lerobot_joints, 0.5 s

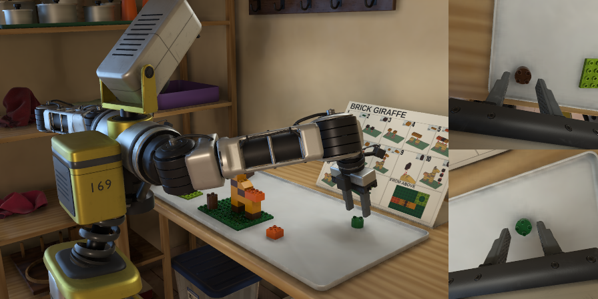R joints 105 39 -115 85 -87 66 46, 558 -221 55, 24 -1 -97, -1 -100 0, 46. L joints 97 108 -98 134 -96 83 27, 274 404 54, 14 0 -99, 1 -100 0, 45. Torso joints 318. Base. Camera -346 -1005 549, 52 81 -27, 84 -54 -3
{"right_j1.pos": 104.7, "right_j2.pos": 38.6, "right_j3.pos": -115.2, "right_j4.pos": 85.2, "right_j5.pos": -87.4, "right_j6.pos": 65.6, "right_j7.pos": 46.3, "right_grip.pos": 42, "left_j1.pos": 96.8, "left_j2.pos": 108.1, "left_j3.pos": -98.3, "left_j4.pos": 133.7, "left_j5.pos": -96.3, "left_j6.pos": 83.0, "left_j7.pos": 26.6, "left_grip.pos": 41, "t1.pos": 318.3, "forward.pos": 0.0, "left.pos": 0.0, "turn_left.pos": 0.0}

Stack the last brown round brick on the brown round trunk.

{"right_j1.pos": 104.7, "right_j2.pos": 38.6, "right_j3.pos": -115.2, "right_j4.pos": 85.2, "right_j5.pos": -87.4, "right_j6.pos": 65.6, "right_j7.pos": 46.3, "right_grip.pos": 42, "left_j1.pos": 93.9, "left_j2.pos": 107.3, "left_j3.pos": -102.0, "left_j4.pos": 133.5, "left_j5.pos": -100.7, "left_j6.pos": 78.0, "left_j7.pos": 31.9, "left_grip.pos": 41, "t1.pos": 318.3, "forward.pos": 0.0, "left.pos": 0.0, "turn_left.pos": 0.0}
